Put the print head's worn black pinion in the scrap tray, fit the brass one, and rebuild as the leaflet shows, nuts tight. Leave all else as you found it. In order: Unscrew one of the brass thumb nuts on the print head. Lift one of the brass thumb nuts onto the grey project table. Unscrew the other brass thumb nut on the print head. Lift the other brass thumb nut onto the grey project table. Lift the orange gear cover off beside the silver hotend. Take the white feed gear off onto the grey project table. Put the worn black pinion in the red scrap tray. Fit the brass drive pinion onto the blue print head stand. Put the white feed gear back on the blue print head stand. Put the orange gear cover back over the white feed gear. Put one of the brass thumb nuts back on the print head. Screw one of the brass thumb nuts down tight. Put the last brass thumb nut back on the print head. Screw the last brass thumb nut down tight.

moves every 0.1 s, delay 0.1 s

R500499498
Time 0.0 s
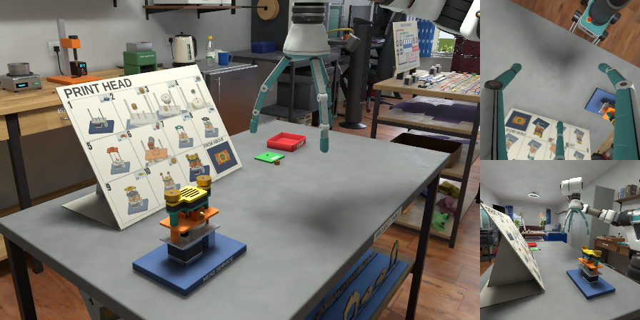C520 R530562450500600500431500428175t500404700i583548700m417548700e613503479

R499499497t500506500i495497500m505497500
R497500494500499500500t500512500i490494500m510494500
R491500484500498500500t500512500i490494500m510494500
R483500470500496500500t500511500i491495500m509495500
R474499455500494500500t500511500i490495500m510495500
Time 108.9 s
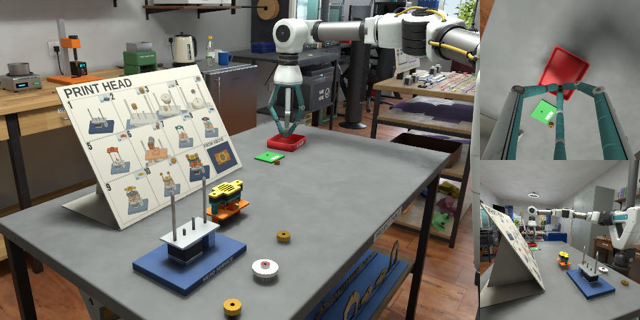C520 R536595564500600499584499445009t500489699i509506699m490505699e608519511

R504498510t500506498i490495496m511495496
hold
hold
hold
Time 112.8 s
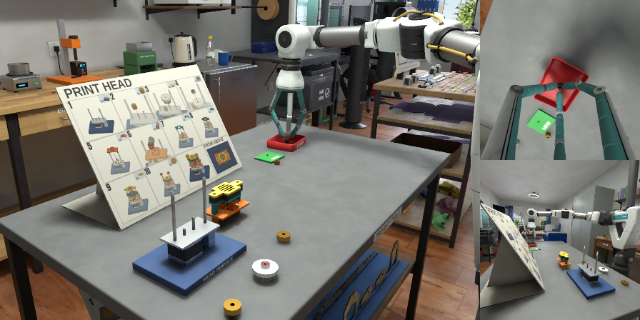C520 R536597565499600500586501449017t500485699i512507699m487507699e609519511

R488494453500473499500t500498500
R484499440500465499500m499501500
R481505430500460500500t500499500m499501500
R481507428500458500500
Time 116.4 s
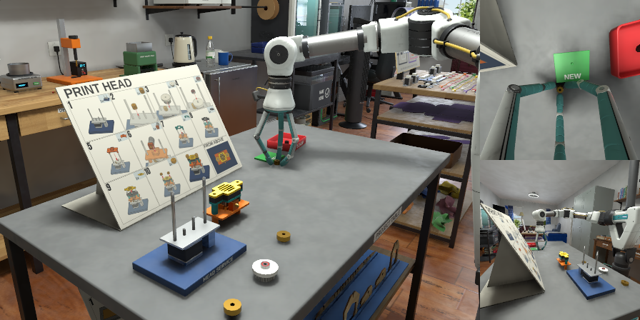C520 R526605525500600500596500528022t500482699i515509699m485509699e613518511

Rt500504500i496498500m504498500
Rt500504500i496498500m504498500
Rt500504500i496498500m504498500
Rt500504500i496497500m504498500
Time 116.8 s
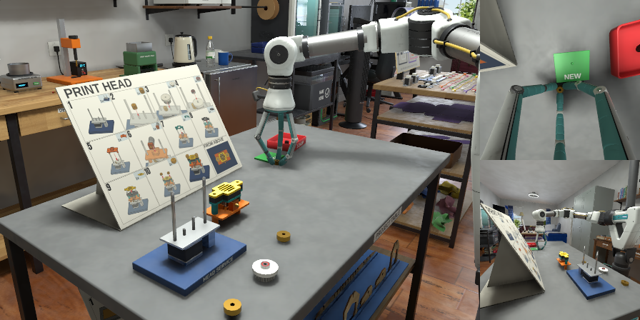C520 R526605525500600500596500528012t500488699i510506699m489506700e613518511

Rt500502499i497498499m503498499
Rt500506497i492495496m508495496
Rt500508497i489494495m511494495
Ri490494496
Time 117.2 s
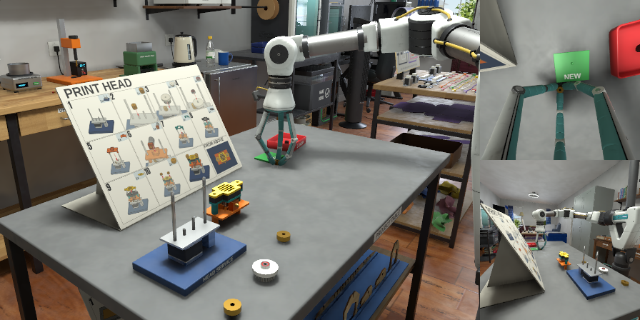C520 R526605525500600500596500528009t500489699i509506699m490505699e613518511

R500497498t500507498
R500495498
R500488498m509494496
R499477496
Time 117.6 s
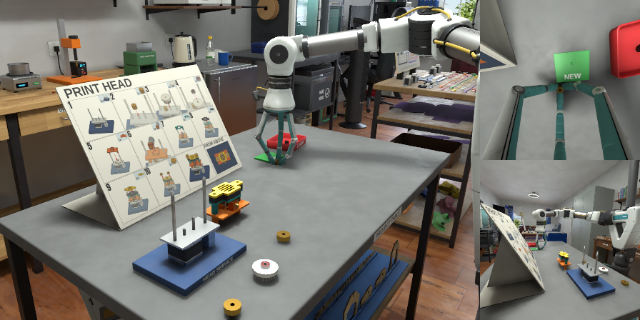C520 R526604525500600500596500528009t500489699i509506699m491505699e613517511

R497463490500502500500
R492449480500504500500
R487440467500506500500
R482435454500509500500
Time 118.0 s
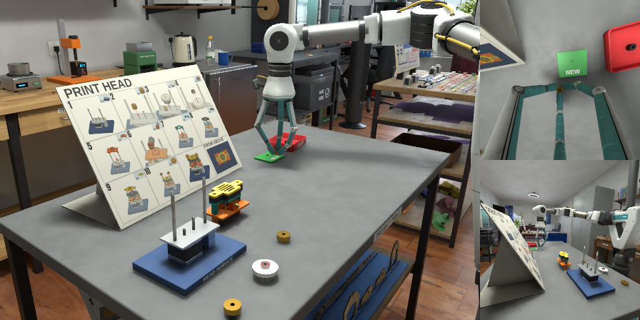C520 R524592521500600500597500526009t500489699i509506699m491505699e612511510

R479436445500511500500e481467488
R476442439500512500500
R475453437500513499500
R475467436500513499500
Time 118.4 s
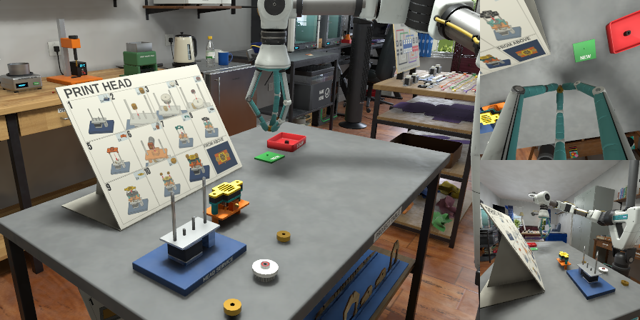C520 R517572503499600500599500513009t500489699i509506699m491505699e605500505

R475480436500513500500
R475490436500513500500
R475495437500513500500e468489484
R475498436499513500500e466489482
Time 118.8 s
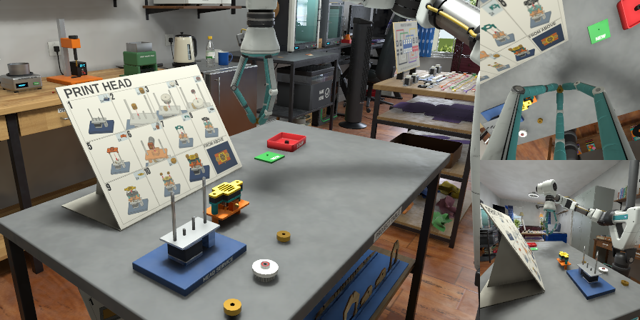C520 R509565482500600501600500498009t500489699i509506699m491505699e594495500

R475499436499513500500
R476499436499513500500
R475499437500512501500
R475499437500512501500
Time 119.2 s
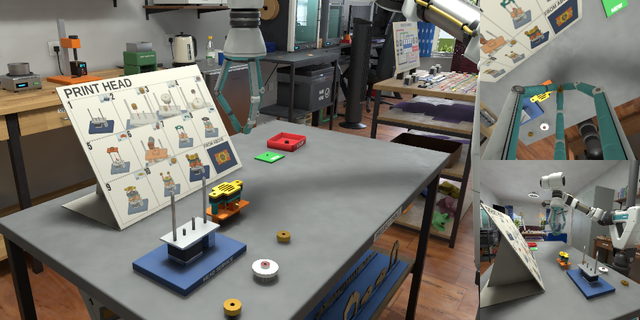C520 R500565461500600500598500483009t500489699i509506699m491505699e581491492

R475499436500513500500
R475499436500513500500
R475500436500513500500e463493464
R475499437500513501500
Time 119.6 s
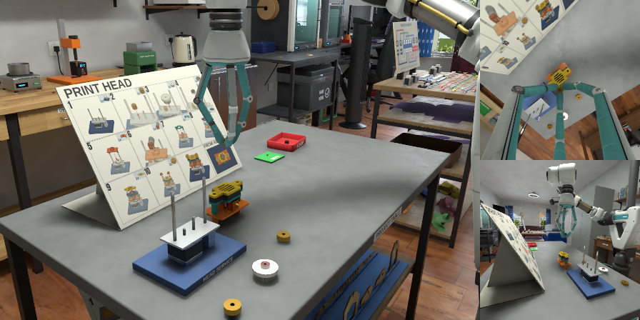C520 R491565440500600500595500468009t500489699i509506699m491505699e568489481

R475499437500513501500
R475499437499513501500
R477500440499512500500
R479500445500511500500
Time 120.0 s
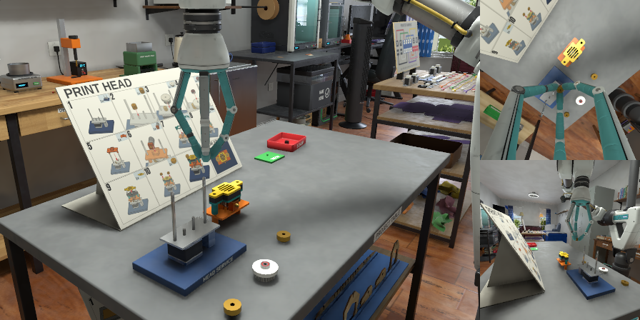C520 R483565419500600500589500454009t500489699i509506699m491505699e556487466

R483501456500509500500
R488503468500506501500
R493510481
R497519491
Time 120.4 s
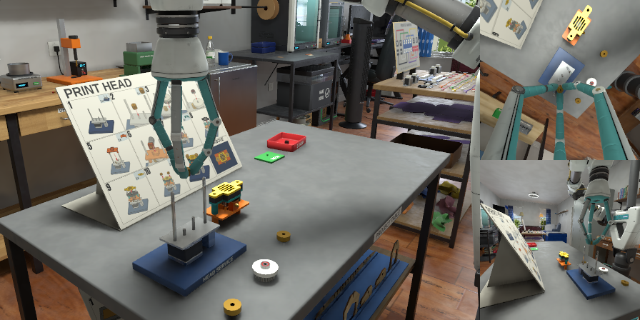C520 R477566405500600500584500446009t500489699i509506699m491505699e549488457

R499530496
R500538499
R501540500500501500500
R501536500
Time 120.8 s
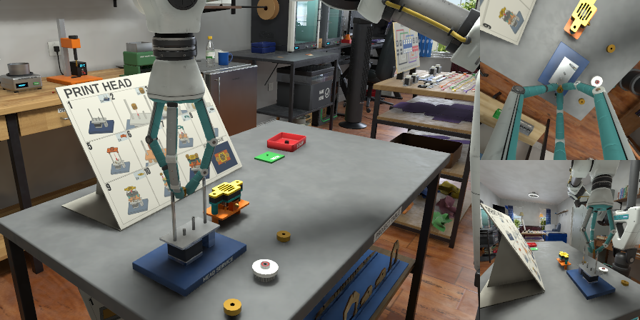C520 R477576404500600500584500445009t500489699i509506699m491505699e547493458

R501527499
R501518499
R501509499
hold
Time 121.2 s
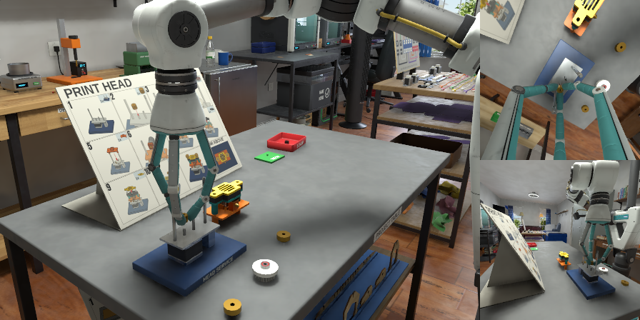C520 R477585404500600500583500445009t500489699i509506699m491505699e546497458

hold
hold
R501500499
hold
R502501499e501498500
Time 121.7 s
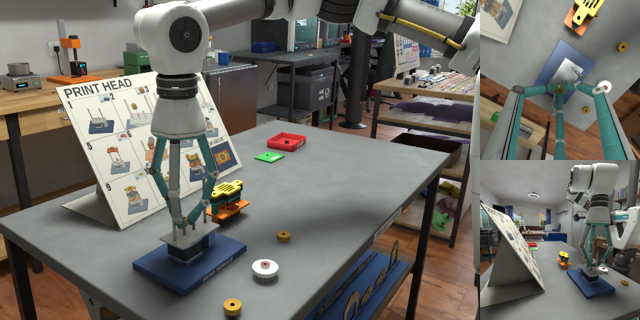C520 R477586404500600500583500445009t500489699i509506699m491505699e546497459

R502502499
R502503499
R501503499
R500504499
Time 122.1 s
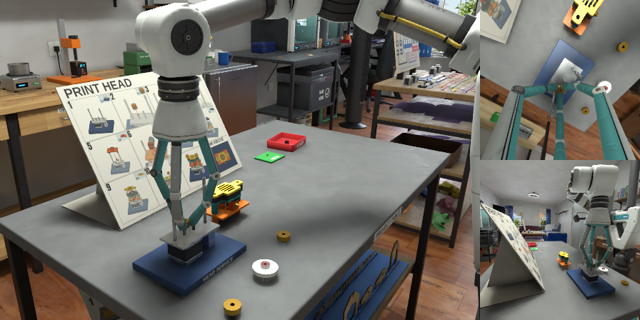C520 R477587404500600500583500445009t500489699i509506699m491505699e546496458

R500504499i490495496m509495497
R500503499
R501503499
hold
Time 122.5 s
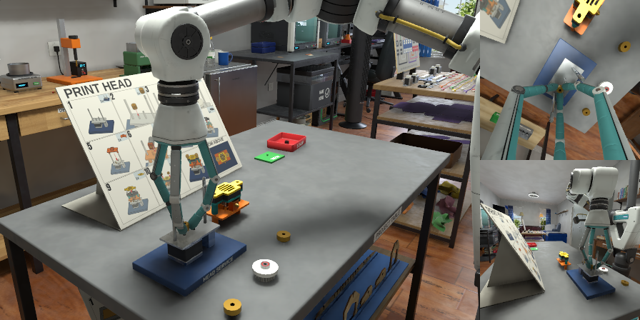C520 R477589404500600500583500445009t500489699i509506699m490505699e546497458

hold
hold
R501501499
R501503499
R501505499
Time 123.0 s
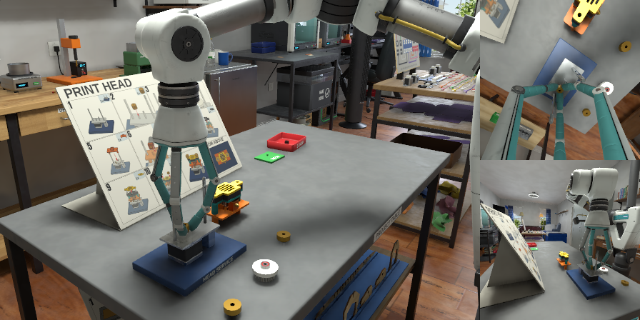C520 R477589404500600500583500445009t500489699i509506699m490505699e546497459

R501505499m511495496
hold
R501501499
hold
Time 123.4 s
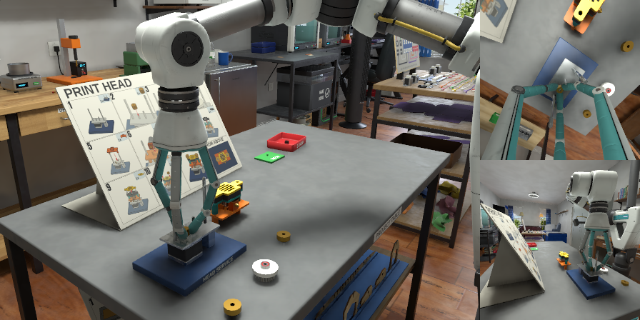C520 R477591404500600500583500445009t500489699i509506699m490505699e545498459

hold
Rt500504499i495497498m505498498
R501499499t500501500i499500500m500500501
R501495499t500499500i501501500m499501500
R501488499t500498500i501501500m499501500
R502477498t500498500i502501500m498501500
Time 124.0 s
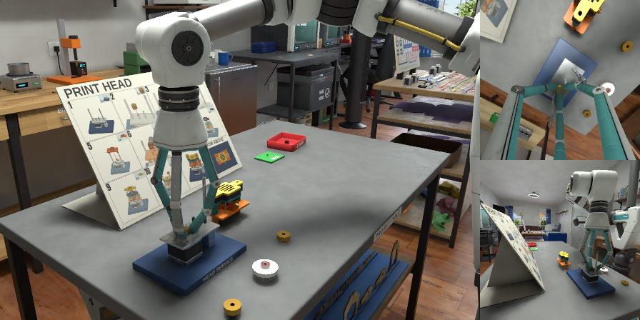C520 R477590404500600500583500445012t500487699i510506699m489506699e546498459

R506469497t500498500i503501500m498501500
R519473494t500492500i508504500m493504500
R534485491t500487500i512507500m489507500
R552504486t500483500i515509500m485509500
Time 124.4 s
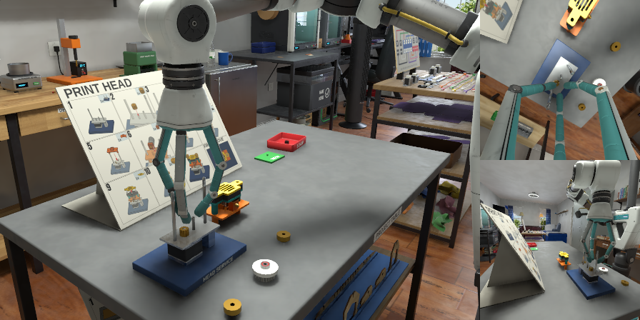C520 R483581402500600500583500445029t500478700i518510699m482510699e549492460

R563520483
R566534482
R560539484i502501500
R543532488
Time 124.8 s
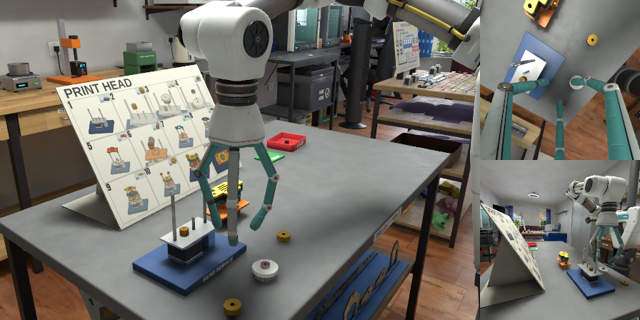C520 R503591397499600500583501445053t500467700i528517699m471516700e554490465

R526520493
R512509496
hold
hold
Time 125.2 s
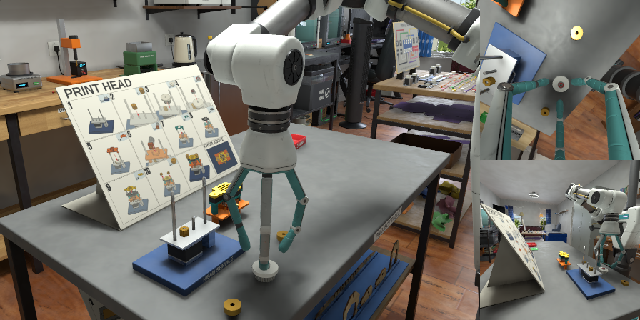C520 R510596396500600500583500444053t500467700i528517699m471516700e554490466

hold
R501502498
R501506498500499500500
R501513499
R500518499
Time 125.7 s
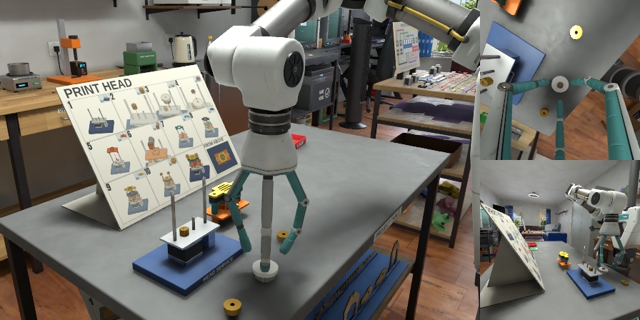C520 R510597396500600500583500445053t500467700i528517699m471516700e553491466

R500517499
R500512498
R500506499
hold
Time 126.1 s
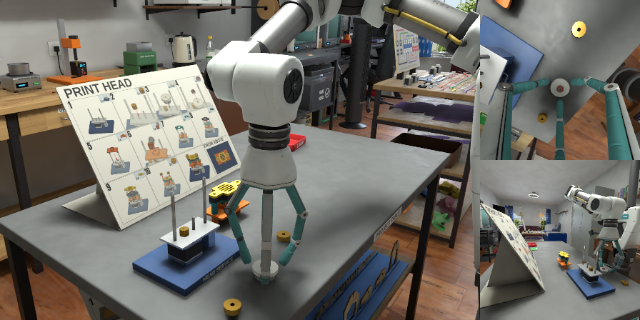C520 R510603396500600500584500445053t500467700i528517699m471516700e552494466

hold
hold
Rt500503500i498499500m503499500
Rt500505500i496498500m505498500
Rt500505500
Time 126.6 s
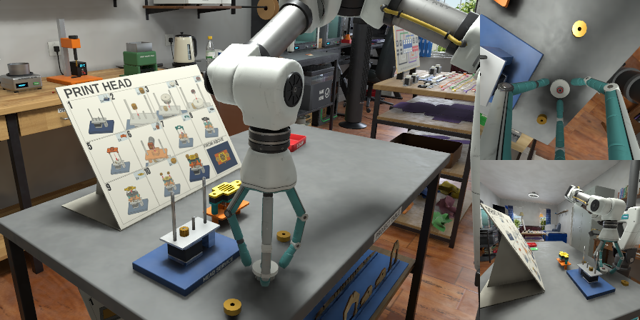C520 R510603396500600500584500445049t500469700i527516699m473515700e551494466

Rt500505500i496498500m504497500
Rt500505500i497498500m504497500
Rt500505500i497498500m504497500
Rt500505500i497498500m504498500
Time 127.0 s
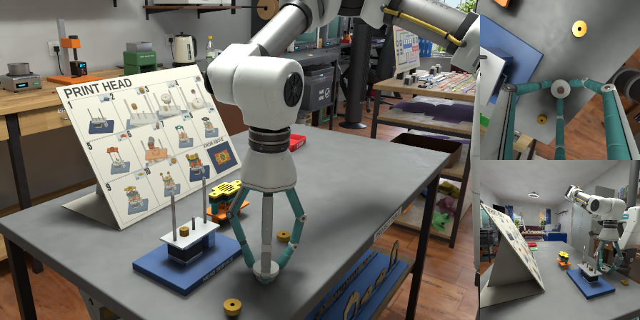C520 R510603396500600500584500445038t500476700i523514699m478512700e552494466

Rt500501500i500499500m501500500
Rt500504499i495496499m506497498
Rt500508497i489493497m511493496
hold
Ri489494497
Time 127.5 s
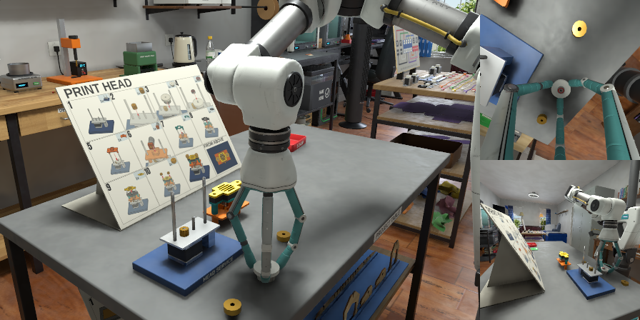C520 R510603396500600500584500445035t500477699i522513699m480512699e552494466

R500497498m510495497
R500491498
R499483499e505491500
R495473501
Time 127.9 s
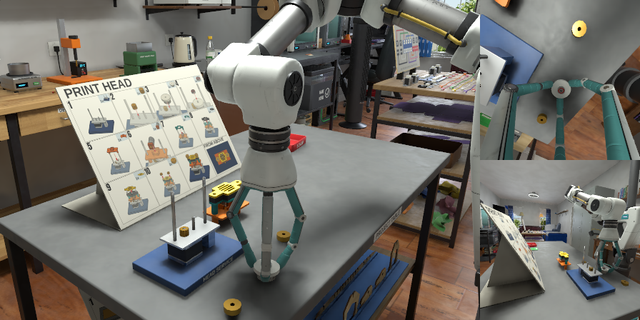C520 R510601396500600500584500445035t500478699i522513699m480512699e552493466

R489463504
R480454507
R471447511
R462444515
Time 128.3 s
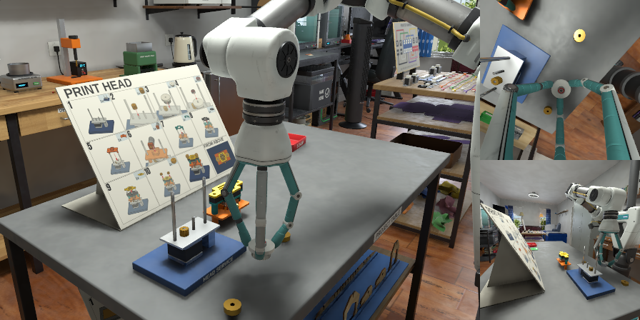C520 R506589398500600500584500445035t500478699i522513699m480512699e555488466

R457445517
R455451518
R456458518
R462470515
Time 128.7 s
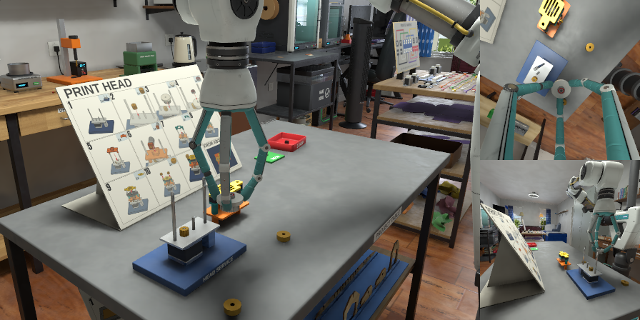C520 R492571404500600500584500445035t500478699i522513699m480512699e555486464

R469482512
R479499508
R487513504
R494525501
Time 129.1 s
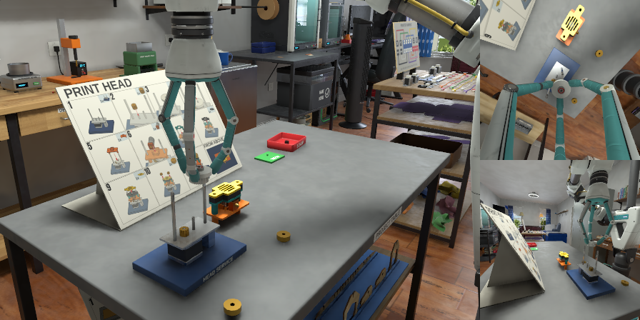C520 R482567408500600500584500445035t500478699i522513699m480512699e552488462

R498531500
R500531499i488494496m510496497
R500527499
R500519498
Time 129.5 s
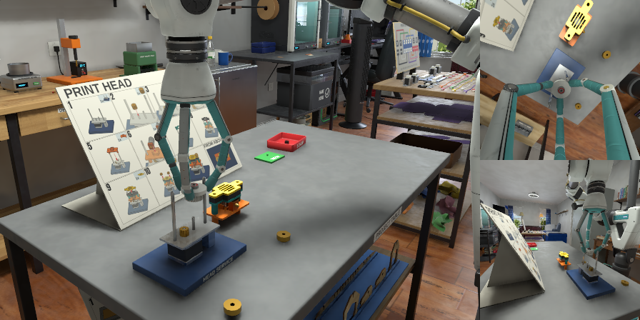C520 R480576409500600500584500445035t500478699i522513699m480512699e550492463

R500511499
R501505499
hold
hold
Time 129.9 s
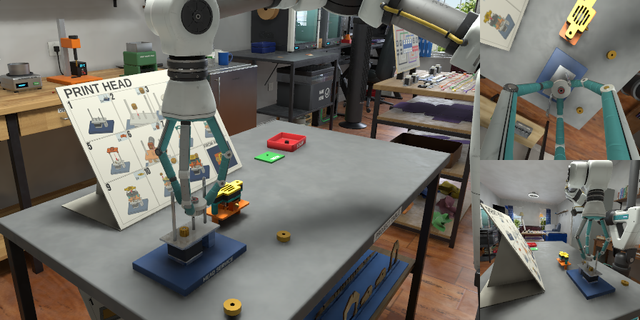C520 R481581408500600500584500445035t500478699i522514699m480512699e550493463

hold
R499500499
hold
R498501499
R499502499
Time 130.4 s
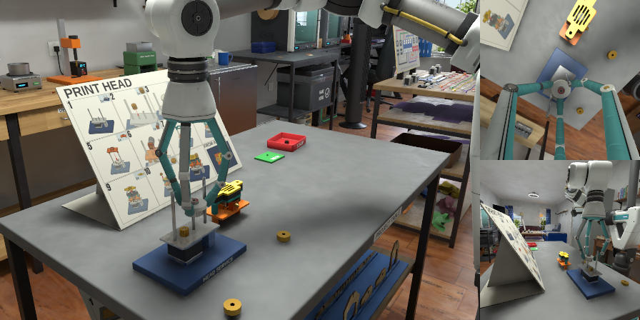C520 R480581409500600500584500445035t500478699i522514699m480512699e550494463

R499503499
R500503499
R500503498
R500503498
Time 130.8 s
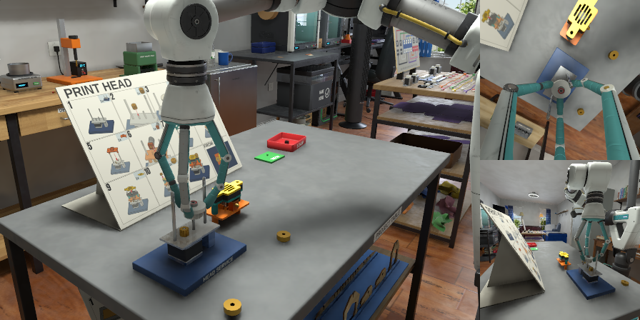C520 R480582409500600500584500445035t500478699i522514699m480512699e549494463

R500503498
R500503499e498501498
Re499499498
hold
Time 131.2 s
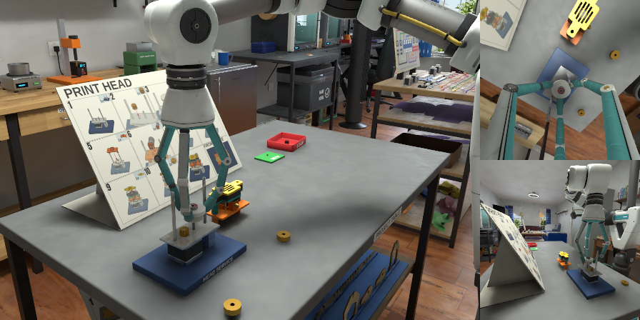C520 R480584409500600500584500445035t500478699i522514699m480512699e549494463

hold
hold
hold
Rt500506499i489493496m511496497
R501500499
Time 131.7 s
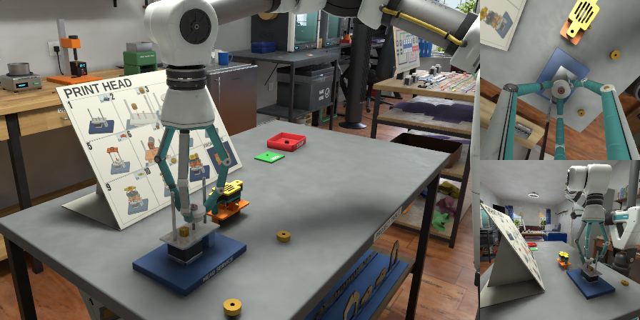C520 R480584409500600500584500445035t500478699i522514699m480512699e549494462

R501502499
R500506499
R500512499
R500513499
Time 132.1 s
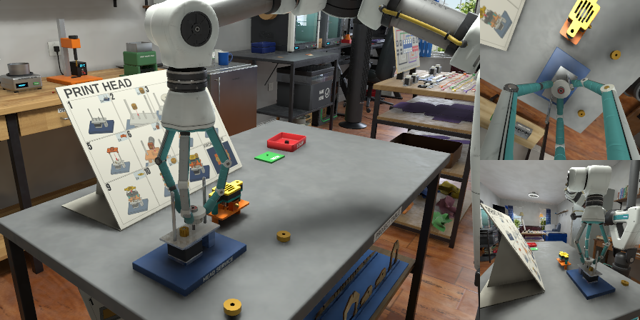C520 R480586409500600500584500445035t500477699i522513699m480512699e549495463

R500511499
R501506499
R501503499
hold
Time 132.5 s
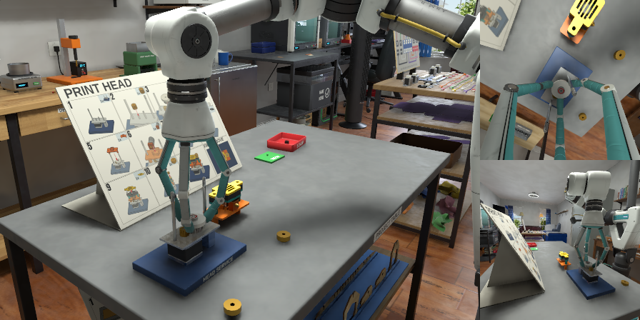C520 R480589409500600500584500445035t500477699i522513699m480512699e548496463

hold
R500500499500501500500t500503500i494497499m505498499
Rt500501500i500500501m500500501
R500499499500502500500t500499500i501500500m499501500
Rt500498500i501501500m499501500
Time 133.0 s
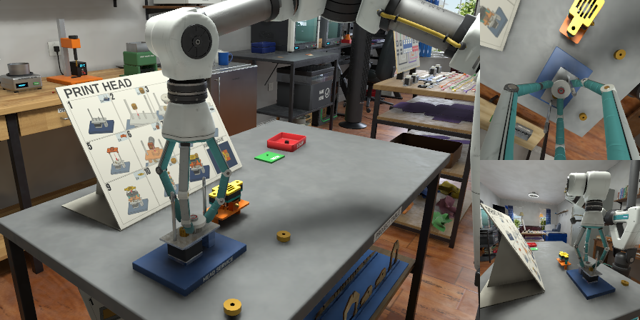C520 R480589409500600500583500444037t500477699i523514699m478513700e548497463

R501495499t500497499i502501499m498501499
R501489499t500497500i502501500m498501500
R500473498t500491500i507504500m493504500
R500458498t500486500i512506500m488506500
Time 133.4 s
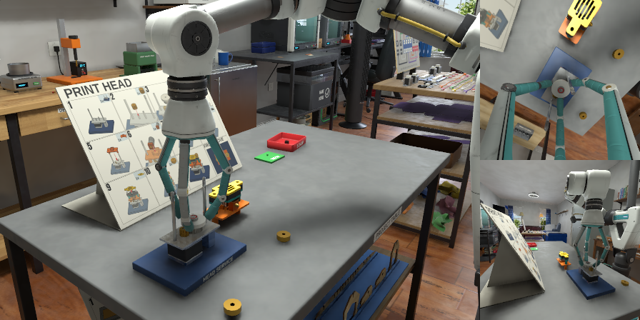C520 R480586409500600500583500444045t500472699i526516699m475515699e549495463

R500447498t500483500i516508500m485508500
R501446500t500483500i517509500m484509500
R504457507t500483500i516509500m485509500
R506472517t500483500i515509500m485509500
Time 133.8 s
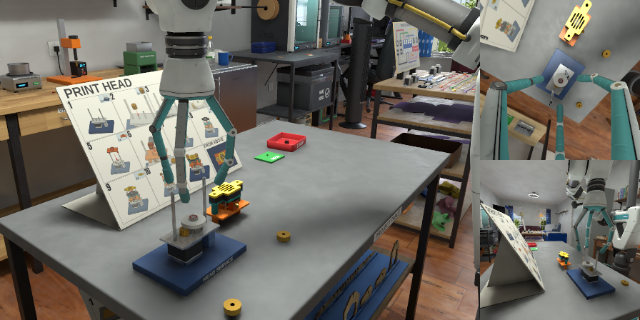C520 R480569409500600500583500444091t500449699i546527699m456526699e552488462

R512486534500501500500t500487500i511507500m488507500
R518495550500502500500i505503500
R522499564501503500500
R525505569
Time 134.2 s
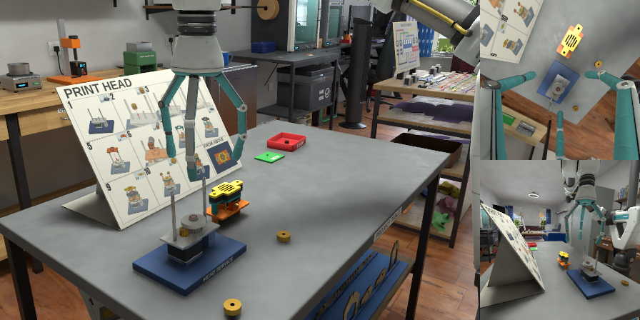C520 R485565424499600500582501442116t500436699i556533699m444532699e561486472

R523518564500502499500e532510539
R519533552500502499500
R512546534
R506549518
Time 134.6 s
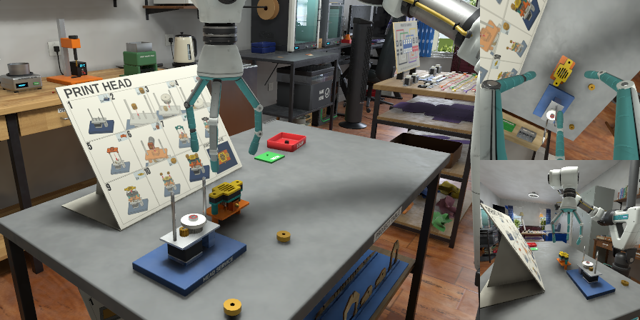C520 R491573442500600500580500440116t500436699i556532699m444532699e569489482

R503540506
R501526501
R500513499
hold
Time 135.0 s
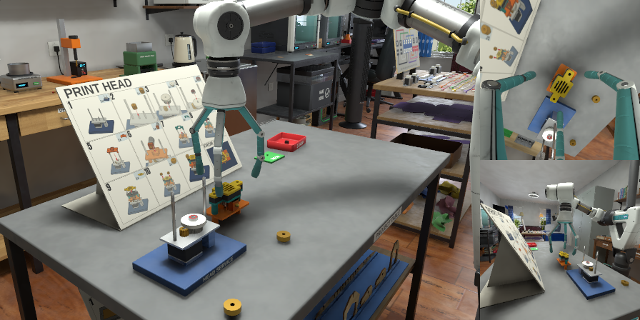C520 R492586446500600500580500440116t500436699i556532699m444532699e569496486

hold
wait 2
Rt500507500i502501500m498501500
hold
Rt500507500m498501500
